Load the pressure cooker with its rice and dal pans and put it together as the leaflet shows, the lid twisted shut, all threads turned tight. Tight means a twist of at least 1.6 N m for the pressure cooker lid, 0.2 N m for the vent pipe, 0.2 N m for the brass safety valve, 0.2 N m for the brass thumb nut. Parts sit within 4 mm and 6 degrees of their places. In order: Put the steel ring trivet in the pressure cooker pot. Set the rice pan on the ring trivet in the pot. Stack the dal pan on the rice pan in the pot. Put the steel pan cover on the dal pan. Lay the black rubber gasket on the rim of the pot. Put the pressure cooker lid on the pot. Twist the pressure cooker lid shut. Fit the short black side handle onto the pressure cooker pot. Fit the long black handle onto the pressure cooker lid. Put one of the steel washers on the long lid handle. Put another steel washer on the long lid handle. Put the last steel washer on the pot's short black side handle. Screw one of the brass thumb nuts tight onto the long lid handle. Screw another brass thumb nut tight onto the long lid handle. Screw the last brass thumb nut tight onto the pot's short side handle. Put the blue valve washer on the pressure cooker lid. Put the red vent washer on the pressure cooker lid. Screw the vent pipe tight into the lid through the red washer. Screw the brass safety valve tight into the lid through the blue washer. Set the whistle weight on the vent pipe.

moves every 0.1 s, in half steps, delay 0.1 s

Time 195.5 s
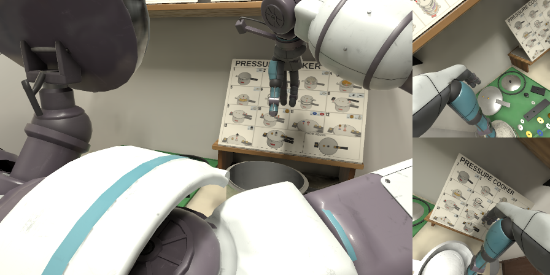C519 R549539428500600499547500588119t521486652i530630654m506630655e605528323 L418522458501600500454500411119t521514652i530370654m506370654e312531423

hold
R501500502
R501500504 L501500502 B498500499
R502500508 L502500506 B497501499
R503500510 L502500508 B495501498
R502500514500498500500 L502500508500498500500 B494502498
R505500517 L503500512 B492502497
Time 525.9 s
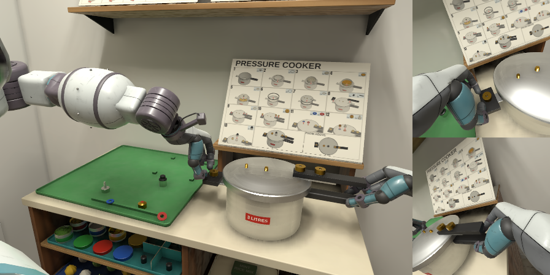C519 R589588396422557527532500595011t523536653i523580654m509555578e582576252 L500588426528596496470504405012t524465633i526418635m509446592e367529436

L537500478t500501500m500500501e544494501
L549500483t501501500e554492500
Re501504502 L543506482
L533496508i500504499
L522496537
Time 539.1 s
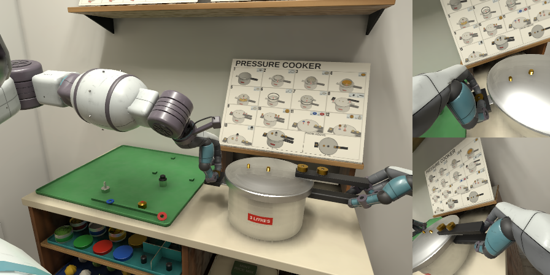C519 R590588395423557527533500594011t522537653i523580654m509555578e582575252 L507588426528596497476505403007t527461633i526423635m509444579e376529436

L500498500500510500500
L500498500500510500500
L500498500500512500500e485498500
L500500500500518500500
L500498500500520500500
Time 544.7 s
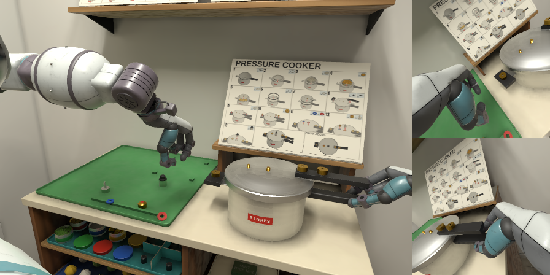C519 R590588395423557527533500594011t523537653i523580654m509555578e582575252 L478580427501600500449500414013t524465633i526419635m509446593e351521432

L399544502499492502500
L399544502499492502500
L401546502499492502500
L404546503500494500500e404542459
L410546503500494500500e410536456
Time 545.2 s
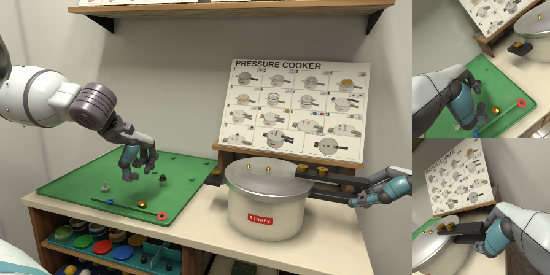C519 R590588395423557527533500594011t522537653i523580654m509555578e582575252 L449593428500600500456500410014t524466633i526418635m509446593e320533423

L418548503
L428548503498496501500
L440544501
L452536500501498502500
L473524501501498502500
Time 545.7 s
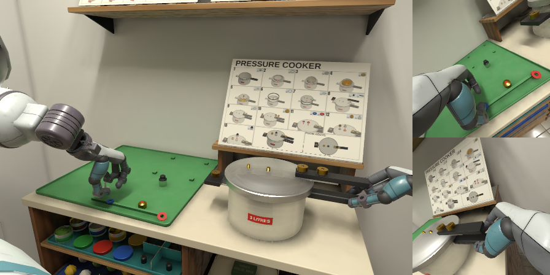C519 R590588395423557527533500594011t522537653i523580654m509555578e582575252 L430605428500600500459500409014t524466633i526418635m509446593e302542412

L492510500
hold
hold
hold
L510516497
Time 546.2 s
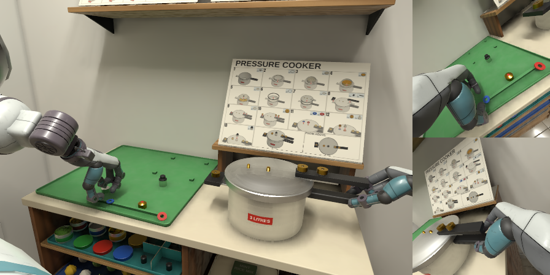C519 R590588395423557527533500594011t522537653i523580654m509555578e582575252 L428607428499600500460500408014t524466633i526418635m509446593e302543411

L517530493499498498500
L513526494
hold
hold
hold
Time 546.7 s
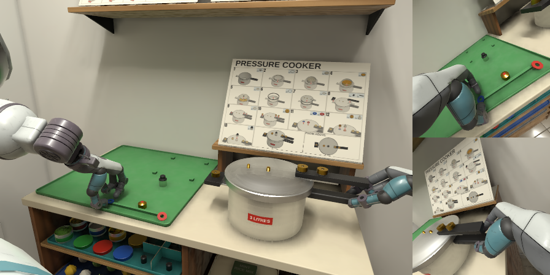C519 R590588395423557527533500594011t522537653i523580654m509555578e582575252 L430611428500600500461500408014t524466633i526418635m509446593e304544414

L500500500t500498500i500502500
Lt500495500i500505500
hold
Li501505500
Li501505500
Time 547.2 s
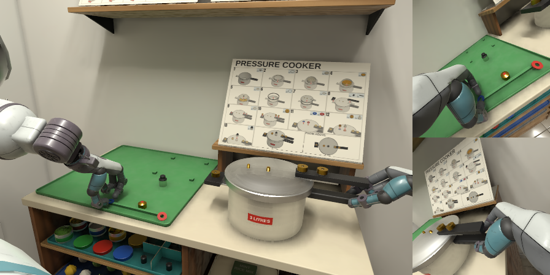C519 R590588395423557527533500594011t522537653i523580654m509555578e582575252 L430611428500600500461500408006t524461633i526423635m509446593e304544414

Lt500499500i501505500
Lt500498500i500505500
Lt500500499i500501499m500500499
Lt500497498i500502498m500500496
hold
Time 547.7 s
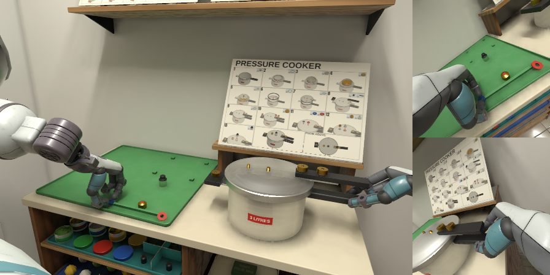C519 R590588395423557527533500594011t522537653i523580654m509555578e582575252 L430611428500600500461500408005t524461633i527426635m509446592e304544414

L500498500t500495499i500504499m500500496
L500484500i501504499m500500496
L502466499m500500496
Re500502500 L515442500t500496498m500500496e515472508
L535428499e535460522
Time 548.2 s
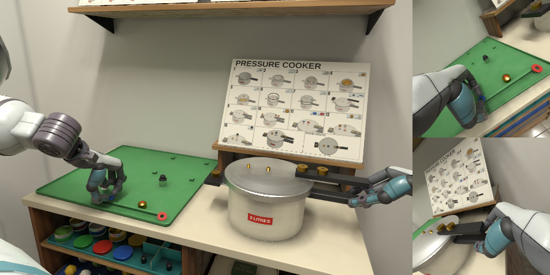C519 R590588395423557527533500594011t522537653i523580654m509555578e582575252 L431605427501600500461500408004t524461634i527426636m509446585e305541414

L566432499m500500497e573452542
L593444498e600448556
L605452497m500499498e621448557
L607452496e623450548
L607454496502500499500e616450539
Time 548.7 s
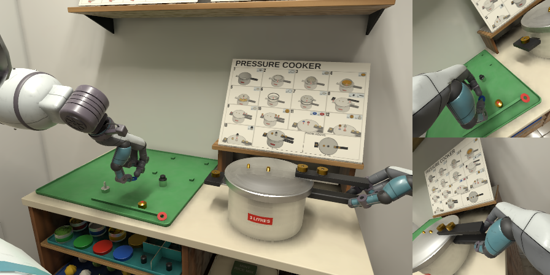C519 R590588395423557527533500594011t522537653i523580654m509555578e582575252 L454589427500600499461499408005t524461634i527426636m509445581e329528426

L607454496e618454531
L607452496e612458524
L607452496e610458516
L607452496e608462510
L607454496e609464504
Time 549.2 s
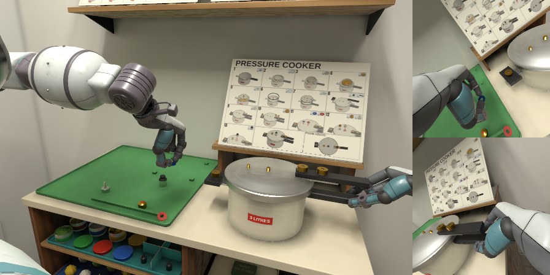C519 R590588395423557527533500594011t522537653i523580654m509555578e582575252 L482577426500600500461500408005t524460634i527426636m509445581e359517432

L607460496e608470500
L604468495e604472495
L600480496
L595494497
L588506497
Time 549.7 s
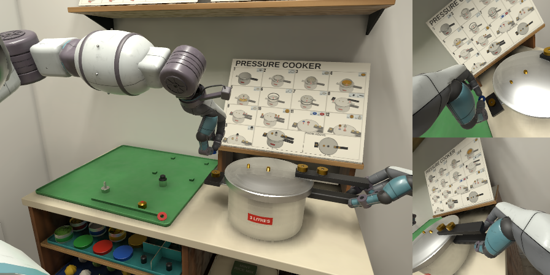C519 R590588395423557527533500594011t522537653i523580654m509555578e582575252 L508570425500600499461499408005t524460634i527426636m509445581e386511431

L582514497e580504491
L572516497e570504490
L560514499e558506491
L535512501
hold
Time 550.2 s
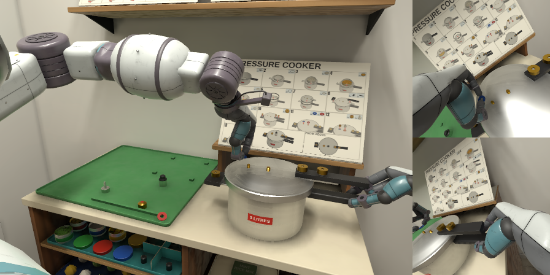C519 R590588395422557527533500594011t523537653i523580654m509555578e582575252 L526573424500600500461499408005t524460634i527426636m509445581e403513429

hold
hold
L500500500
hold
L501500498
L503504487
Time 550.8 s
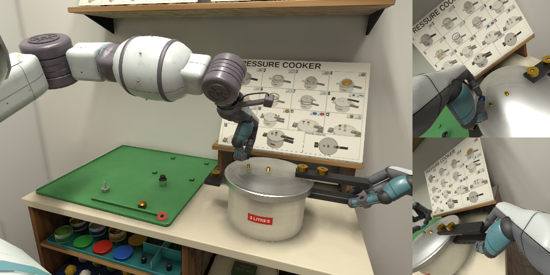C519 R590588395423557527533500594011t522537653i523580654m509555578e582575252 L526573424501600500461500408005t524460634i527426636m509445581e403513429

L508508477
L510512475
L507512480
L503508489
hold
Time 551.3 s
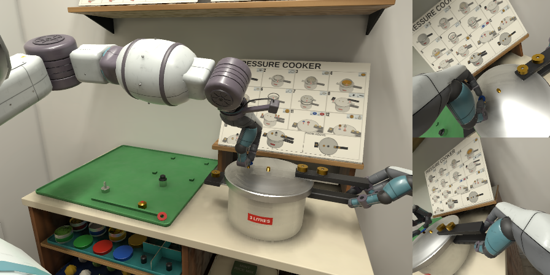C519 R590588395423557527533500594011t522537653i523580654m509555578e582575252 L528575419501600500461500408004t524460633i527426636m509445581e406514429

L500502500
hold
hold
L500506500
L500512500
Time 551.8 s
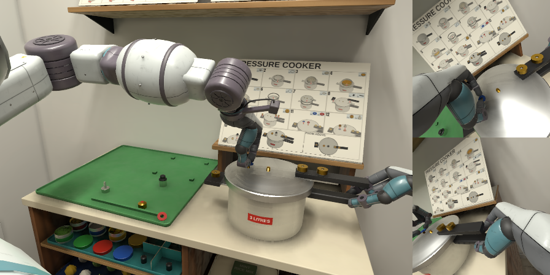C519 R590588395423557527533500594011t522537653i523580654m509555578e582575252 L528576419501600500461500408005t524460633i527426636m509445581e406514429

R500500500 L500500500
Lt501498500i501505497
hold
hold
hold
